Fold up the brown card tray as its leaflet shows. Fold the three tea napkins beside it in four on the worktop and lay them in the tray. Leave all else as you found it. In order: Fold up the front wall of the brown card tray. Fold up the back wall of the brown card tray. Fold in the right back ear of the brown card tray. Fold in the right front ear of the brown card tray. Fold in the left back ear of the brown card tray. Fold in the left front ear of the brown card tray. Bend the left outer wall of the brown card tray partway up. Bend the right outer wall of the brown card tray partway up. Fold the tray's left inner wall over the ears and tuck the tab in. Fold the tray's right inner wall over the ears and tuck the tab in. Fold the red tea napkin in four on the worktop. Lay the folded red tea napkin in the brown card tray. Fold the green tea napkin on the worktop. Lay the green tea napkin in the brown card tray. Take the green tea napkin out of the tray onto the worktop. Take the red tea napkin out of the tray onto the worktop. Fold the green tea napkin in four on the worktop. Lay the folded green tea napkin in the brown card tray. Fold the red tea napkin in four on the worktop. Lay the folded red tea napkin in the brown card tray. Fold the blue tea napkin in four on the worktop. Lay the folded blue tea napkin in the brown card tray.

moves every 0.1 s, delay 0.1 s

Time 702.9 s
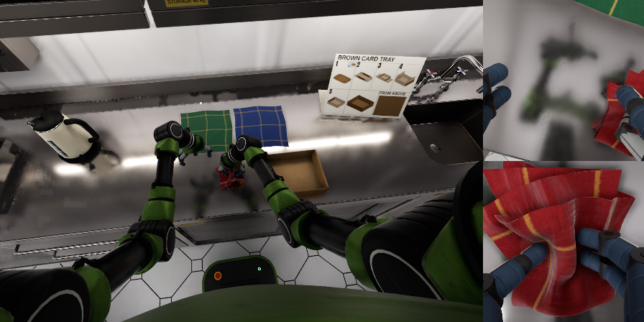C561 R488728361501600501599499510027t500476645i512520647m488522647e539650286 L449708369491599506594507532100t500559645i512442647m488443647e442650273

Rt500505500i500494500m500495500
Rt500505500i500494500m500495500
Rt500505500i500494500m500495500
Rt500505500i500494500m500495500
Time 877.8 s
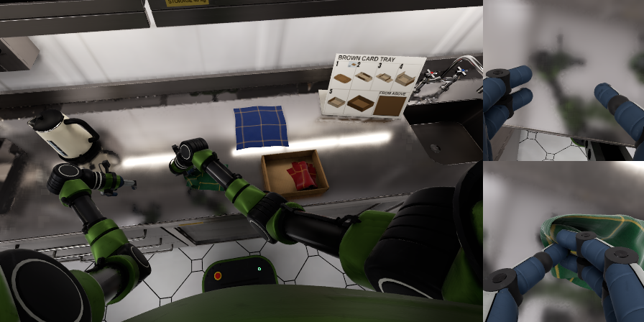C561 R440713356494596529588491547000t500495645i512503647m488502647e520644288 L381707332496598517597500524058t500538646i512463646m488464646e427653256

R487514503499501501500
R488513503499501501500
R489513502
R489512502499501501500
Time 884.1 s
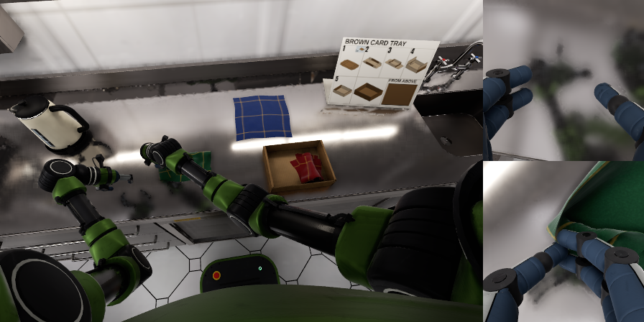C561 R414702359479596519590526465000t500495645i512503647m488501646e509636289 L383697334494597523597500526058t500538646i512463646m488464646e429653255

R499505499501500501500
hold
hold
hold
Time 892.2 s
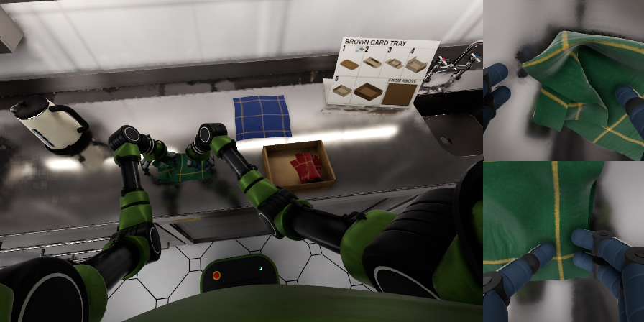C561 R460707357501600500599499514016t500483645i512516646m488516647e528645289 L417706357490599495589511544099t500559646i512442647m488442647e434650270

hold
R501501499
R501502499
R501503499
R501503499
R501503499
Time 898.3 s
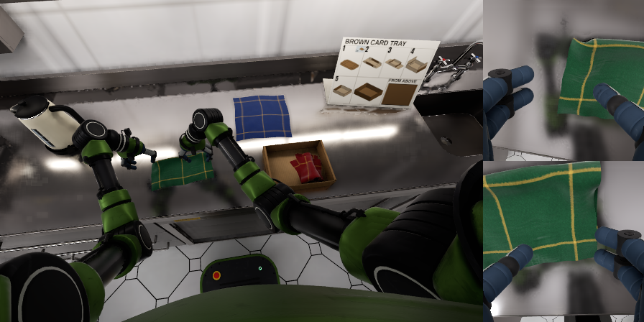C561 R457692360501600500598499519057t500462645i512537646m488536647e525642293 L405690355497600506597501526055t500537645i512465646m488464647e428649270

R496495503 L521497517
R498497501 L513499509
hold
hold
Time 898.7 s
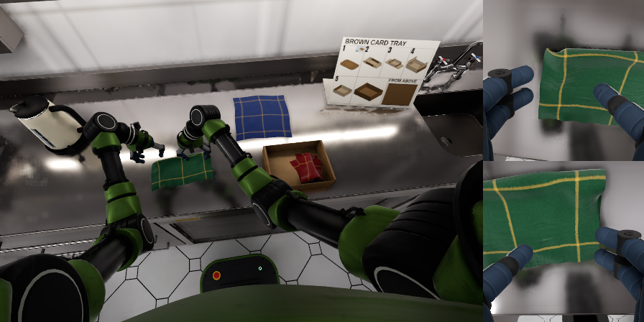C561 R456691361501600500598499521057t500462645i512537646m488536647e524641295 L411689360499600505597500524055t500537645i512465646m488464647e429647274

hold
hold
R510496499500502500500 L501499499
R519493498500505500500
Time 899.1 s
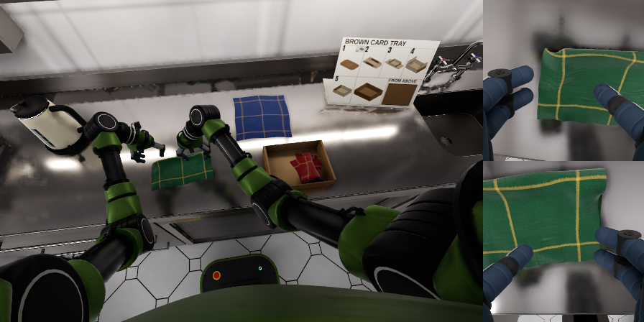C561 R455691361501600500598499521057t500462645i512537646m488536647e524641295 L412689360499600506597500524055t500537645i512465646m488464647e429647274

R528490497500507500500
R532489496500509501500
R534487496500509501500
R537487496500510500500
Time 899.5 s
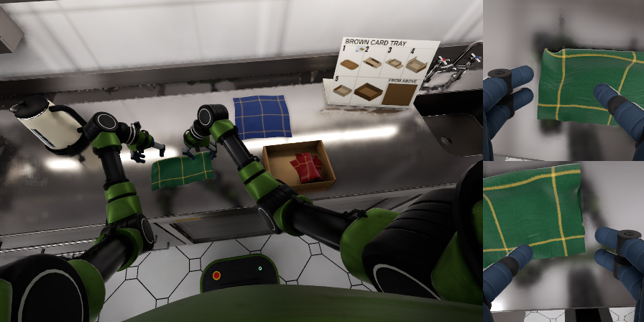C561 R463688361500600500599500514057t500462645i512537646m488536647e528643292 L412689360499600506597500524055t500537645i512465646m488464647e429647274

R540487496500511500500
R542487496500513500500
R545487496500514500500
R549487496500515500500
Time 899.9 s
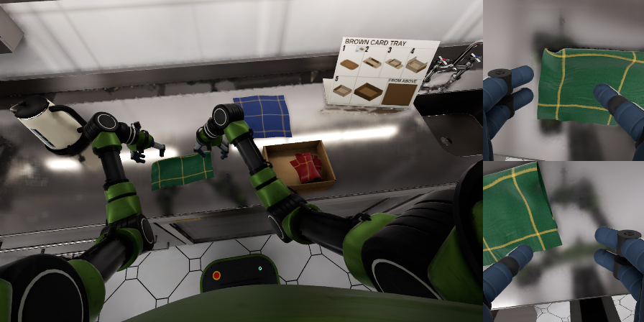C561 R475684360500600500600500502057t500462645i512537646m488536647e534647287 L411689360499600506597500524055t500537645i512465646m488464647e429647274

R552488496500516500500
R555490496500517500500
R556492496500518500500
R558494497500519499500
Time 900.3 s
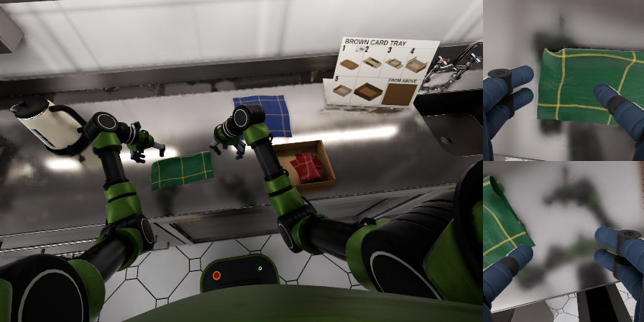C561 R491681359499600500599501485057t500462645i512537646m488536647e541651281 L411689360499600506597500524055t500537645i512465646m488464647e429647274

R558495497500519499500
R559495497500520499500
R558495497500520500500
R557496498500520500500
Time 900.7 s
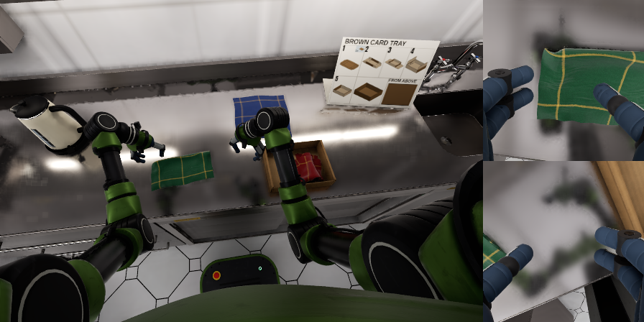C561 R509679358500600500594501465057t500462645i512537646m488536647e547653275 L411689360499600506597500524055t500537645i512465646m488464647e429647274

R555497498500519500500
R552497498500518499500
R549497498500517499500
R546498499500517499500
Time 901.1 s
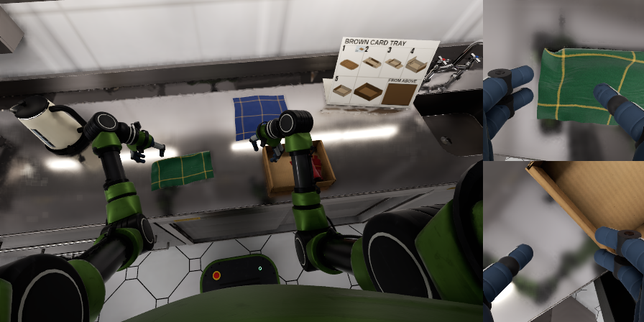C561 R525678358499600500584501446057t500462645i512537646m488536647e551655269 L411689360499600506597500524055t500537645i512465646m488464647e429647274

R543498499500516499500
R540498499500515500500
R537499499500514500500
R534499499500513500500
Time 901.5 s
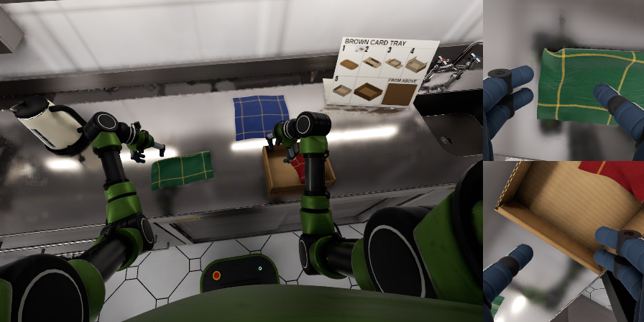C561 R539678358499600500574501433057t500462645i512537646m488536647e553655266 L411689360499600506597500524055t500537645i512465646m488464647e429647274

R532499499500512499500
R529499500500511499500
R521499500500508499500
hold
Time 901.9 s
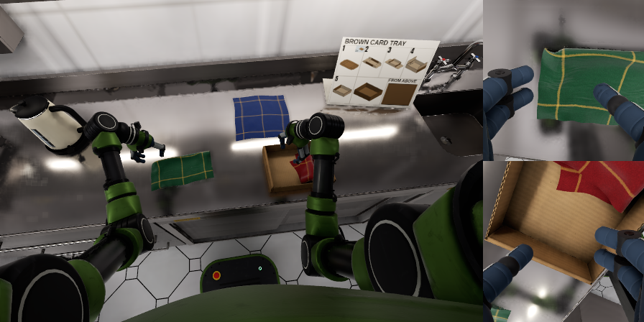C561 R549678358500600500564500424057t500462645i512537646m488536647e554655265 L411689360499600506597500524055t500537645i512465646m488464647e429647274

hold
hold
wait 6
R504500499501503499500
R508500499502506498500
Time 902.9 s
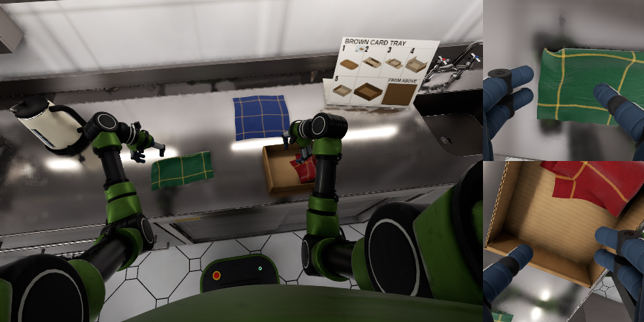C561 R550678358500600500562500422057t500462645i512537646m488536647e555655265 L411689360499600506597500524055t500537645i512465646m488464647e429647274

R513501499503510497500
R516501499503512496500
R520501499504515494500
R522501499504517493500
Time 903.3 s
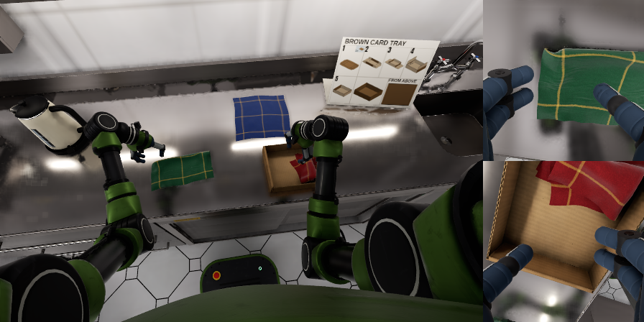C561 R554678358503600502556500417057t500462645i512537646m488536647e555656263 L411689360499600506597500524055t500537645i512465646m488464647e429647274

R523501499504518493500
R523501500504518492500
R522501500503517493500
R520501500502515493500
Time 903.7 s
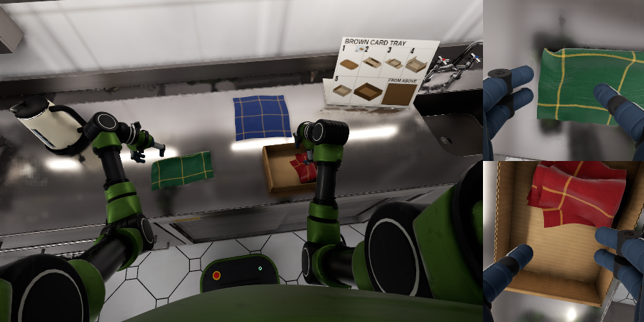C561 R561679359511599505540500408057t500462645i512537646m488536647e554656260 L411689360499600506597500524055t500537645i512465646m488464647e429647274

R518501500502513494500
R515501499502511495500
R510500499501508496500
R506500499
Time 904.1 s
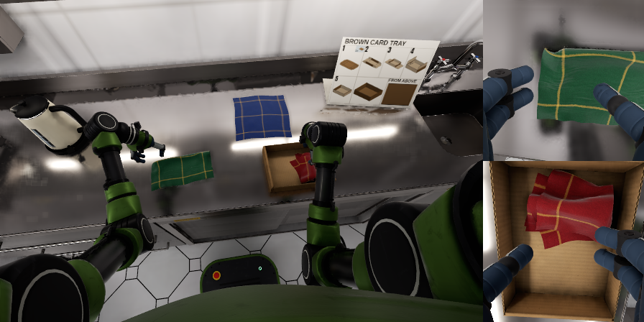C561 R567679359518598505525500403057t500462645i512537646m488536647e554656259 L411689360499600506597500524055t500537645i512465646m488464647e429647274

hold
hold
hold
hold
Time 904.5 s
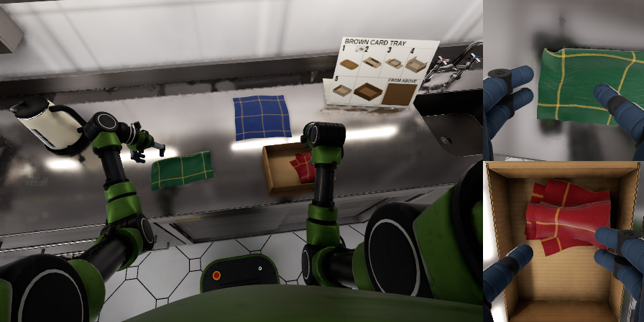C561 R568679359520598504521500402057t500462645i512537646m488536647e554656259 L411689360499600506597500524055t500537645i512465646m488464647e429647274

R504504499500500501500
R507508500500501503500
R511512500500502504500
R512514500500503505500
R512515500499502505500
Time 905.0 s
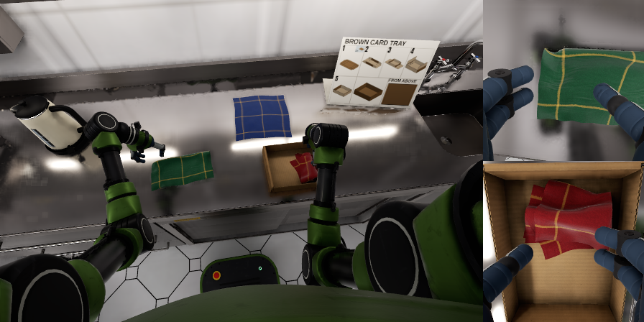C561 R570682359518598504520500402057t500462645i512537646m488536647e554656258 L411689360499600506597500524055t500537645i512465646m488464647e429647274

R512516500499502505500
R510516500499502505500
R509516500499502505500
R507517500499502505500
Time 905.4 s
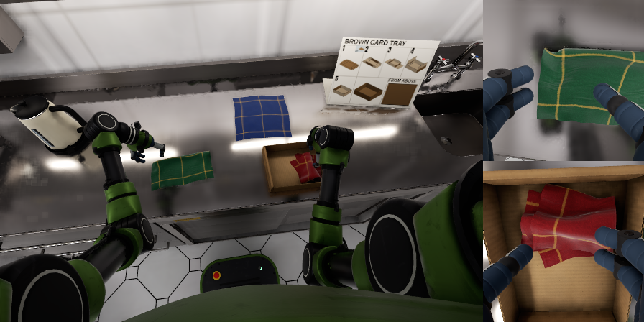C561 R573687359512599502518500402057t500462645i512537646m488536647e555656259 L411689360499600506597500524055t500537645i512465646m488464647e429647274

R506518499499502506500
R504519499499502506500
R503520499499502507500
R503519499500501506500
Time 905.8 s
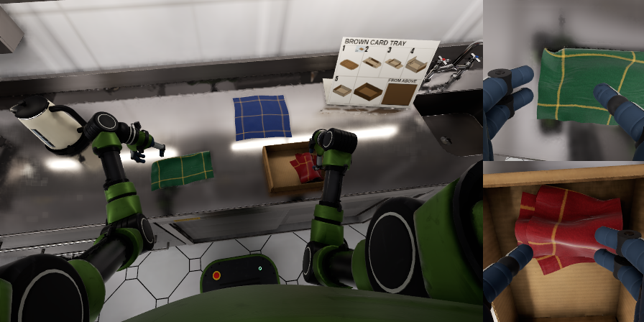C561 R575693359506600501516500401057t500462645i512537646m488536647e555656259 L411689360499600506597500524055t500537645i512465646m488464647e429647274

R501518499500501506500
R499516498
R496515497
R492512497
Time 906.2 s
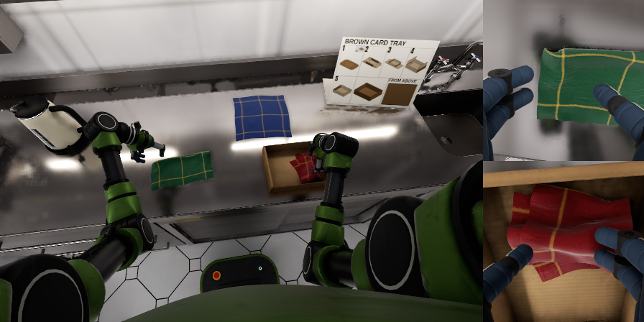C561 R575699359500600500514500401057t500462645i512537646m488536647e555656259 L411689360499600506597500524055t500537645i512465646m488464647e429647274

R488511497
R487509497
R487508497
R487507497
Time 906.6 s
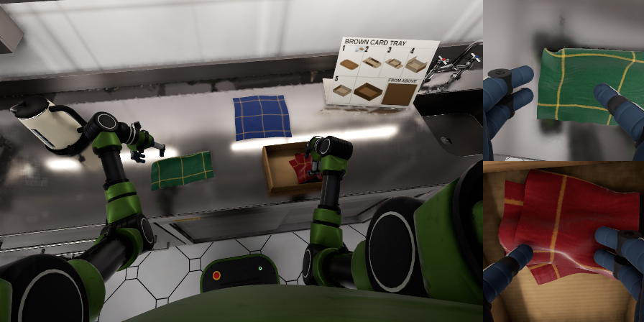C561 R572702359500600500514500401057t500462645i512537646m488536647e555656257 L411689360499600506597500524055t500537645i512465646m488464647e429647274

R487506497
R488504497
R489503497
R490502498
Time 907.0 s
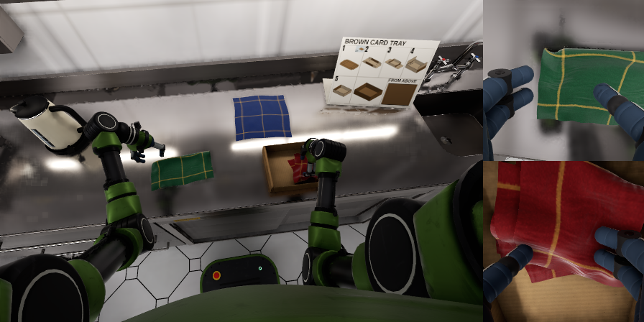C561 R568704358500600500515500401057t500462645i512537646m488536647e554656256 L411689360499600506597500524055t500537645i512465646m488464647e429647274

R491502498
R492502498
R493501498
R494501498
